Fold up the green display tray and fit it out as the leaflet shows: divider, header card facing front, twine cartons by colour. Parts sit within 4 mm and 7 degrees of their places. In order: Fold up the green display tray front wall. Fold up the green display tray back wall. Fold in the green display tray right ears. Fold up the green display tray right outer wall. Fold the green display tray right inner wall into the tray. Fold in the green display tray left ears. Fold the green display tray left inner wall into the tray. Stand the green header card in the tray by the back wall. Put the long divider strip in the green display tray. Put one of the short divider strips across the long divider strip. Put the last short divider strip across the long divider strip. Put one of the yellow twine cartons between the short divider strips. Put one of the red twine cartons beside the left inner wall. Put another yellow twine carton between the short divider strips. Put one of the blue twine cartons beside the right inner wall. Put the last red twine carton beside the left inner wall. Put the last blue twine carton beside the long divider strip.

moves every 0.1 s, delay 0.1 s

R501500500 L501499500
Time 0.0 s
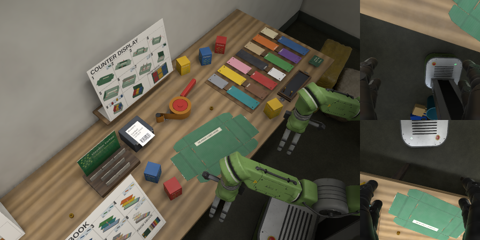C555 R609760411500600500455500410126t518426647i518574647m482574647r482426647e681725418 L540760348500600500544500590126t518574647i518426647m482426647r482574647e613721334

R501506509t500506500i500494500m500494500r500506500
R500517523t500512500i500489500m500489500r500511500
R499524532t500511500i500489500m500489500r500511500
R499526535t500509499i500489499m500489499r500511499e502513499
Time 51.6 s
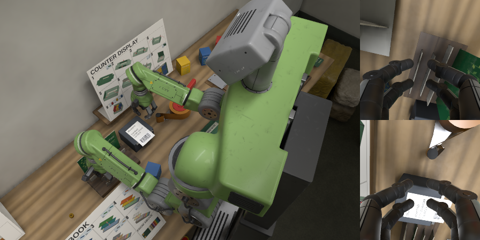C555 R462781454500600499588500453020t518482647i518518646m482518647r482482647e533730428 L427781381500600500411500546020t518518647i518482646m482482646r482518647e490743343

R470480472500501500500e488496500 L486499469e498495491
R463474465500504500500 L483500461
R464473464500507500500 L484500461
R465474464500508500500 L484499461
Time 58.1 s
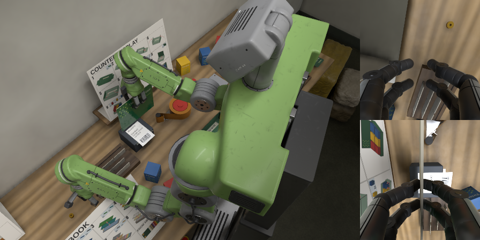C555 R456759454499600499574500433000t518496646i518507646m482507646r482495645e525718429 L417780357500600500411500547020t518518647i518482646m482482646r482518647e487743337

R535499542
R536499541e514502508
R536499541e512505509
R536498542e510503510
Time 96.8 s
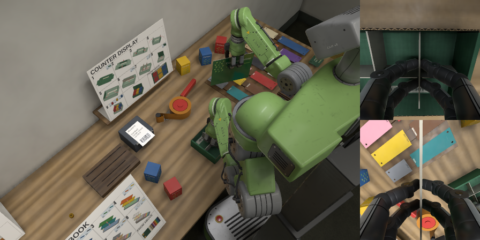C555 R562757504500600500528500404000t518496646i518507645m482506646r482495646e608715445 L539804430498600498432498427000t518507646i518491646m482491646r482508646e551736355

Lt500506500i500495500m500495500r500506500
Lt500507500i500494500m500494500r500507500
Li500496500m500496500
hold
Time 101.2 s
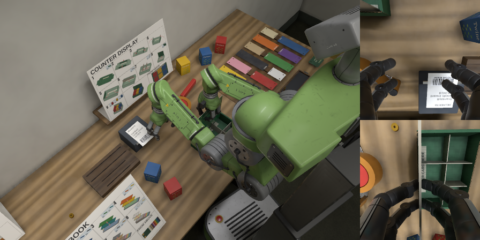C555 R532779448500600499575499434000t518495646i518507646m482507646r482494646e604729423 L482781432498600498432498427075t518546646i518454646m482455646r482546647e535729376

R500512500t500511495i500484492m500486494r500513494
R500505500t500504498i500494497m500495498r500504498
R501501500500500500500t500499500i500501500m500501500r500499500
Rt500499500i500501500m500501500r500499500
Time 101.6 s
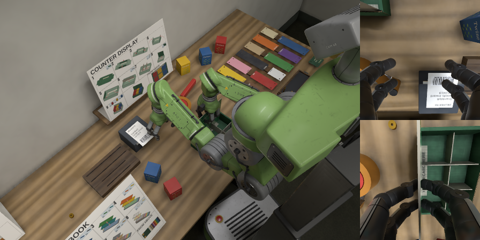C555 R532783448500600499575499433000t518494647i518508646m482507647r482494646e604732423 L482781432498600498432498427075t518546646i518454646m482455646r482546647e535728376

Rt500498500i500502500m500502500r500499500
Rt500498500i500502500m500502500r500498500
Rt500493500i500506500m500506500r500494500
Rt500492500i500508501m500507500r500492500
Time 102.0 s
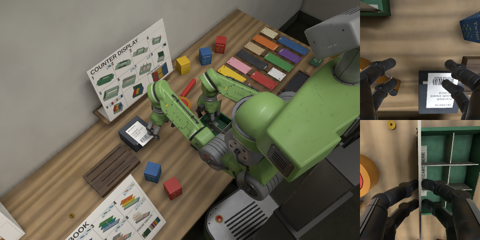C555 R532784448501600499574499433003t518492647i518510646m482510647r482492646e603732423 L482781432498600498432498427075t518546646i518454646m482455646r482546647e535729376

Ri500506501
Ri500502500m500503500
hold
hold
R501498500
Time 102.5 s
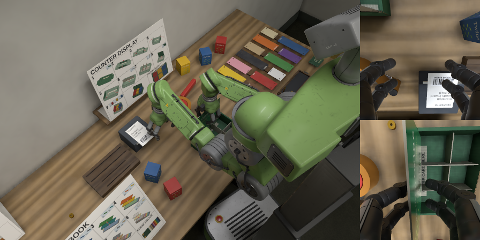C555 R532784448501600499575499433016t518484647i518516646m482516647r482484646e603732423 L482781432498600498432498427075t518546646i518454646m482455646r482546647e535728376

R500493500
R500488501
R499485501
R499484501
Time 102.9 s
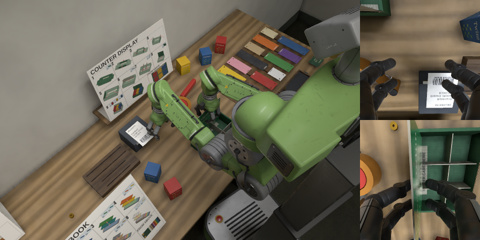C555 R531781449501600499574499433015t518484647i518516646m482516647r482484646e603731424 L482781432498600498432498427075t518546646i518454646m482455646r482546647e535728376

R499484501
R499485502
R499487501
R500488501
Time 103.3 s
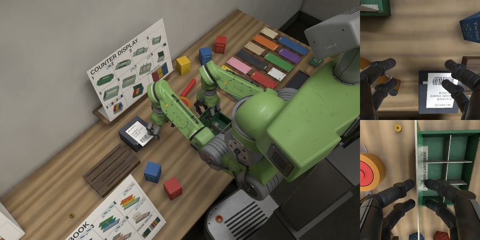C555 R530774449501600499575499433015t518484647i518516646m482516647r482484646e602727424 L482781432498600498432498427075t518546646i518454646m482455646r482546647e535729376

R502484499
R505479500 L499499502
R515480507 L488499514
R525486517 L475499528
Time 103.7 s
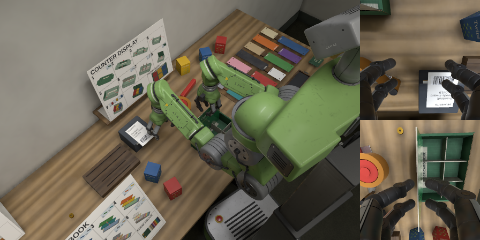C555 R531767450500600499575499433015t518484647i518516646m482516647r482484646e601724424 L481781433499600498432498427075t518546646i518454646m482455646r482546647e535728377

R534498526 L467499536
R539509531t500497500i500503501m500502500r500498500 L466499538
R542514532t500492500i500508501m500508500r500492500 L466498537
R543513531t500487500i500513500m500513500r500487500 L467497536
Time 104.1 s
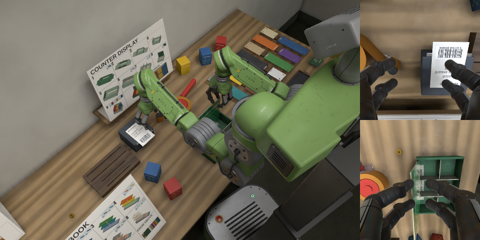C555 R548768463500600499575499433021t518481647i518518647m482518647r482483646e612724425 L465781449500600497432498427075t518546646i518454646m482455646r482546647e518722394

R544511531t500483500i500517500m500517500r500482501 L467497536
R543510532t500482500i500519500m500519500r500480500 L469498534
R542508533t500482500i500519500m500519500r500481500 L480498521
R543508533 L492498508
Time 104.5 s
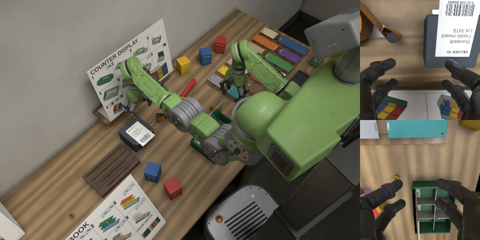C555 R563772474500600498575499433056t518463647i518536647m482535647r482464647e619726425 L454781462500600497432498427075t518546646i518454646m482455646r482546647e508715405

R544508531 L500499500
R545508530
R545508530
R545510530
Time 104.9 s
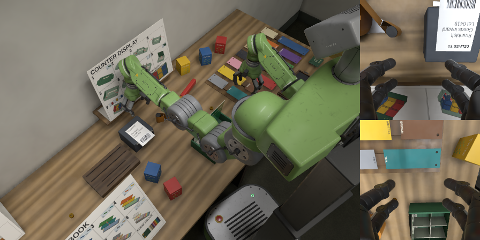C555 R581775488500600498575499433075t518454647i518546647m482546647r482454647e624726426 L453780462499600498432498427075t518546646i518454646m482455646r482546647e506714407

R544510529
R545508529
R545506528
R546504528
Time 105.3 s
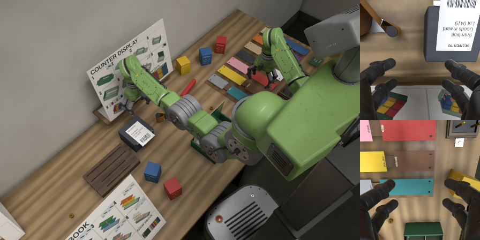C555 R602780502500600498575499433076t518454647i518546647m482546647r482454647e627727431 L453781463498600498432498427075t518546646i518454646m482455646r482546647e507714407

R547502528
R544501526
R528500516
hold
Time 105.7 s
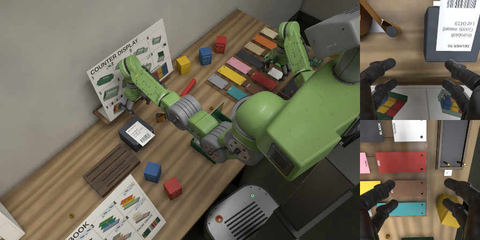C555 R619780512500600498574499433076t518454647i518546647m482546647r482454647e630726437 L453780463498600498432498427075t518546646i518454646m482455646r482546647e507714407

hold
hold
hold
hold
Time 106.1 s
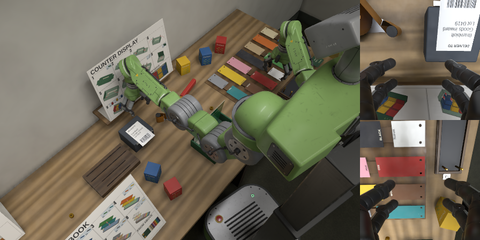C555 R619780512501600499575499433076t518454647i518546647m482546647r482454647e630726437 L453780463498600498432498427075t518546646i518454646m482455646r482546647e507714407

R500500499 L501499498
hold
L500499498
hold
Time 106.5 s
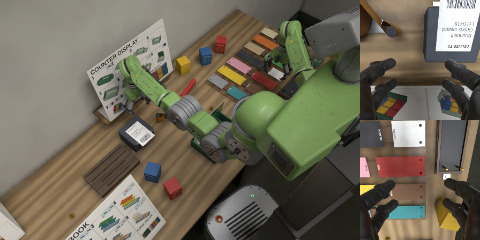C555 R619780512501600499575499433076t518454647i518546647m482546647r482454647e630726437 L453780462498600498432498427075t518546646i518454646m482455646r482546647e507714406

hold
L501499499 B500500501
B502503511
B506509528
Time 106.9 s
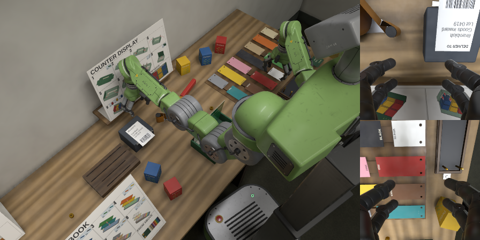C555 R618780512501600499575499434076t518454647i518546647m482546647r482454647e630726437 L453780462498600498432498426075t518546646i518454646m482455646r482546647e507714406

B510514545
B512517554
B512517554
B510515545
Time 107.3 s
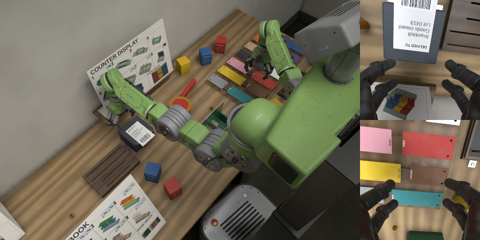C555 R592781513501600499583499444076t518454647i518546647m482546647r482454647e616726440 L435780442499600498443497418075t518546646i518454646m482455646r482546647e497714396

R503499499 B506509528
B502504513
B502502513
B506504526
